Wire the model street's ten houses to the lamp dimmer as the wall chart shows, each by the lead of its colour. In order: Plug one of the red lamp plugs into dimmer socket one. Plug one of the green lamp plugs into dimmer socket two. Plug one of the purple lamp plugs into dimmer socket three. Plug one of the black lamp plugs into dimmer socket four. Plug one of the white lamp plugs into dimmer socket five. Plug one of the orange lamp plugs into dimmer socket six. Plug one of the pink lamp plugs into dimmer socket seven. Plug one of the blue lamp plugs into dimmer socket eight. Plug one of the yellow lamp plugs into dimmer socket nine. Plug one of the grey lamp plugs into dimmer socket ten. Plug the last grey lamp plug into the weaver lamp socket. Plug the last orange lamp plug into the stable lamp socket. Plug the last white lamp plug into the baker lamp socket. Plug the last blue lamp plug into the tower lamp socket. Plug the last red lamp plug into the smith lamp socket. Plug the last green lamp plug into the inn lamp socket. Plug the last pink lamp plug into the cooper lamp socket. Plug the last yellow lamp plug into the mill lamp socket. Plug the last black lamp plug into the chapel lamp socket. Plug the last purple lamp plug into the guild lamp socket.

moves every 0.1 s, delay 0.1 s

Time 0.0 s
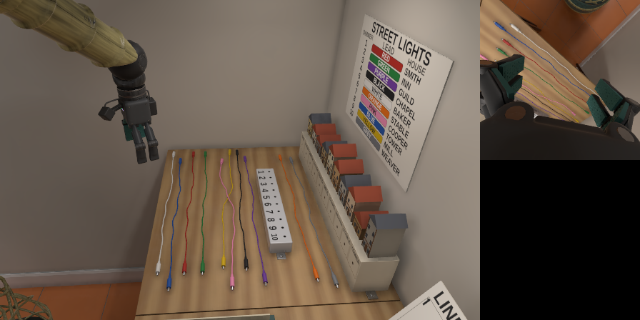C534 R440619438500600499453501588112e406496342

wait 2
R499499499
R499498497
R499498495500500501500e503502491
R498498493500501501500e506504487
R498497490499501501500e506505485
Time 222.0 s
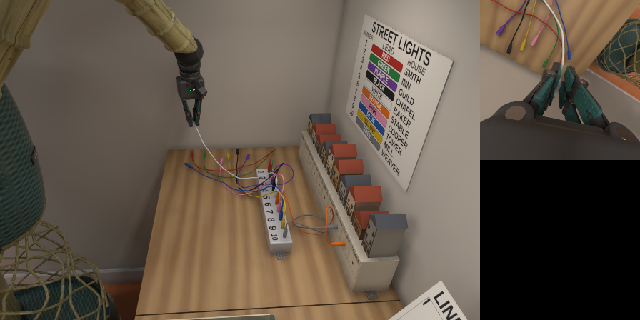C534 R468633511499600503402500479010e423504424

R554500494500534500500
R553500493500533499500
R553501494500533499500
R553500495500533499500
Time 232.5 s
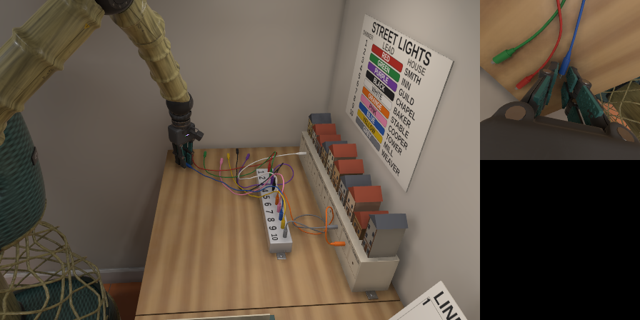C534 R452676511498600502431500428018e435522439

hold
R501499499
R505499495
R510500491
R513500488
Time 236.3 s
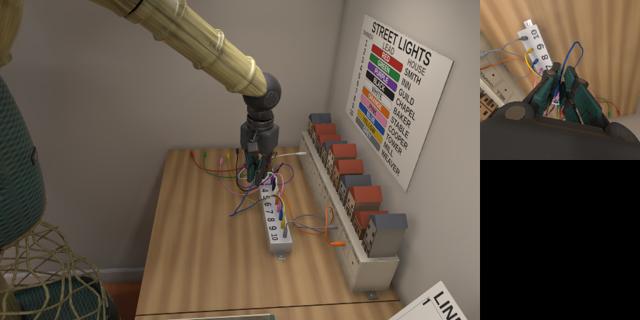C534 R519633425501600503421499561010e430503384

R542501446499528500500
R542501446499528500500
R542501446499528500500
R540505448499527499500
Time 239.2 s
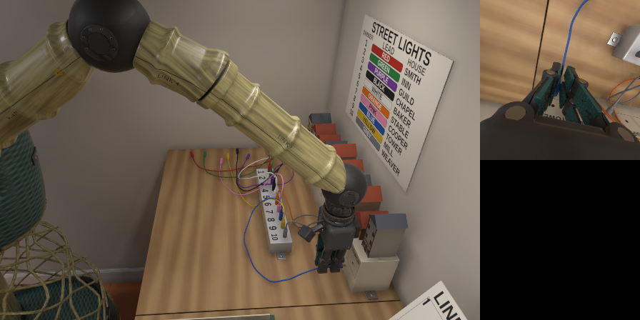C534 R555660383503600501492500600010e455532380

R504499502
R505499503
R506498503
R505499502
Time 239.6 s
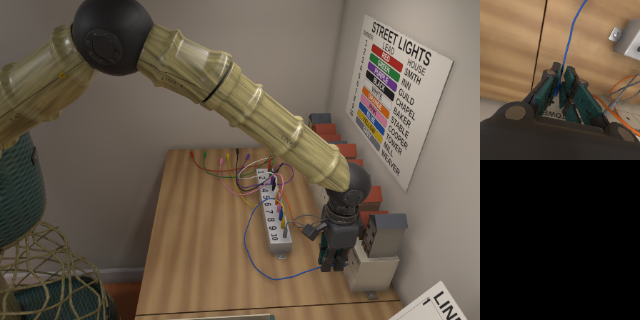C534 R557659384503600501492500600010e456533381

R505499501
R505499501
R505499501
R506500501
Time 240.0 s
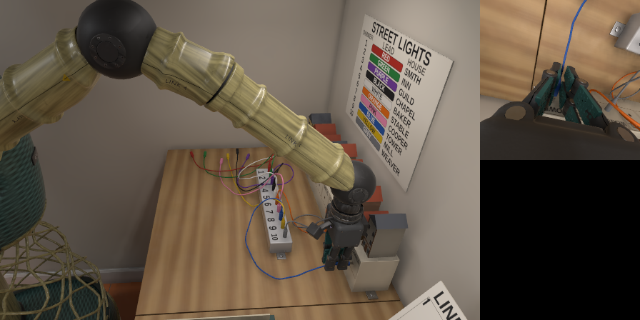C534 R559659384503600501492500600010e457535382

R507500501499500499500
R508501501
R509500501
R509500501
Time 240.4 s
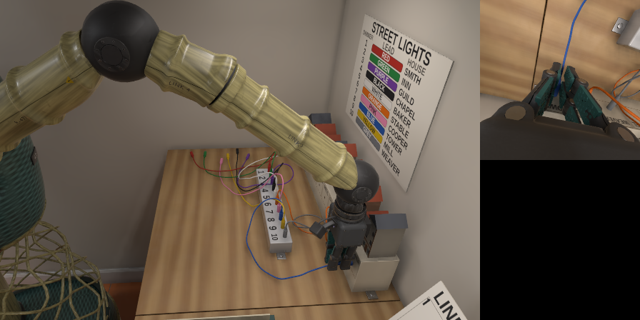C534 R561659384502600500492501600010e459536383

hold
hold
R503500500
R500499500500500499510
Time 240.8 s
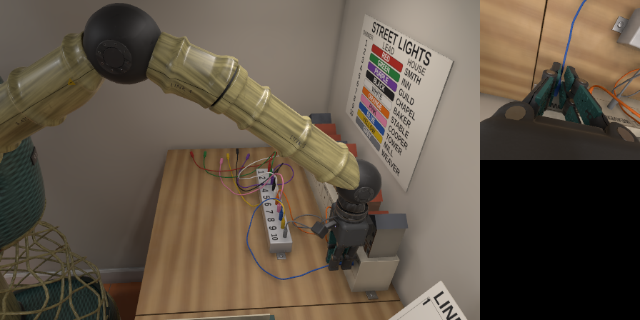C534 R561659384502600500492500600010e459537382

R500499500500500499509
hold
hold
R498498500
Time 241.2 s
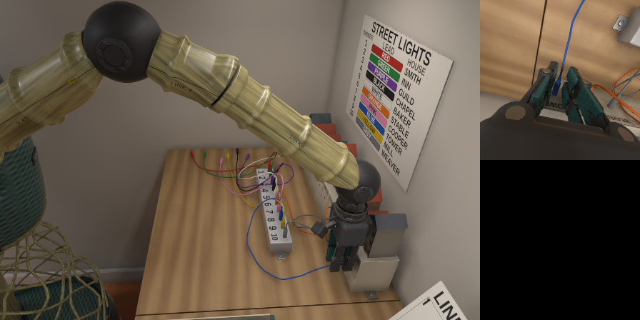C534 R561659384503600500492500600019e458536383

R498494500
R496488500
R492474500
R489462501
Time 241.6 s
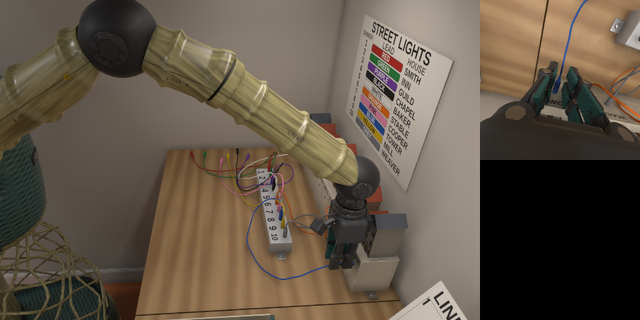C534 R560653384503600500492500600019e455531382

R485453507500497500500
R481452515500494500540
R475463528500489500540
R469477541500485501538e477474506
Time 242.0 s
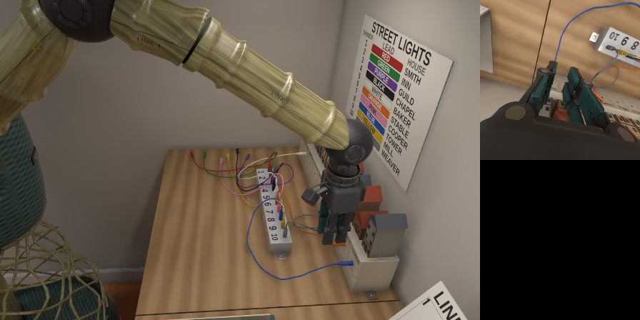C534 R552635390504600500483500599043e445517383

R464490551500482501500
R461497556500480501500
R459499557500479500500
R459499557500480500500
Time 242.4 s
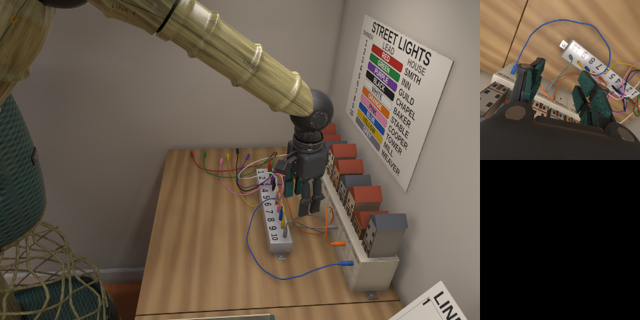C534 R535632413503600501456501590060e436508389

R459499557500480501500
R459500557500480501500
R460500557501480500500
R459499556501480500500
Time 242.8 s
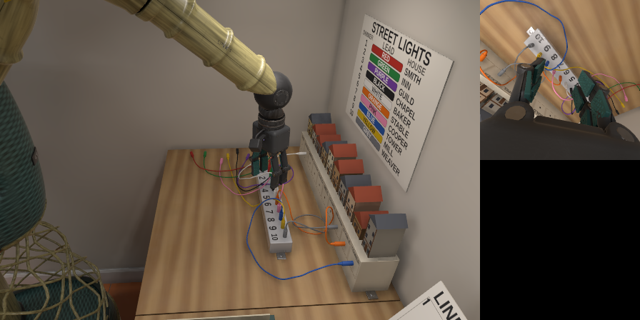C534 R518633438503600501431501572060e428502397

R459499556500480501500
R460500557500479501500
R460500557501479501500
R459500556501480501500
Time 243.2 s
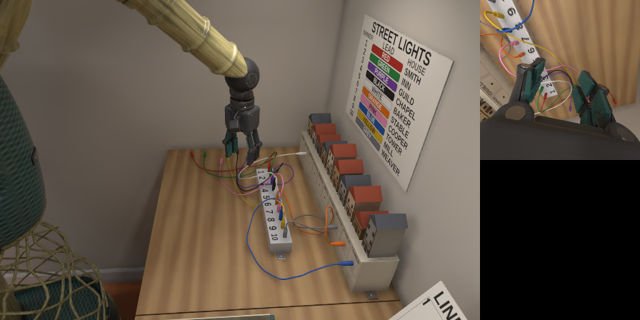C534 R501633463502600502412501548060e423500406

R459499556500480500500
R460499557500480500500
R459500557501480501500
R460500556501480501500
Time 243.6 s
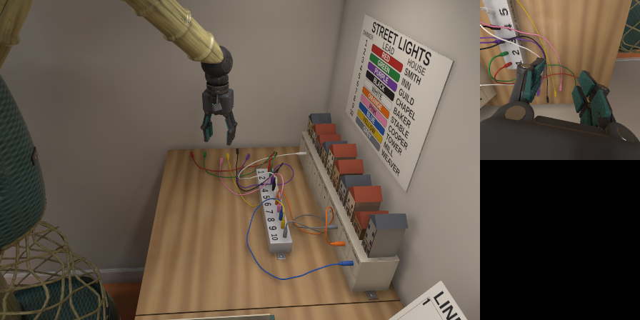C534 R483633488501600502402501519060e419499417

R461501554501480500500
R462505553501481500500
R467519546501483501500
R474535537500485501500
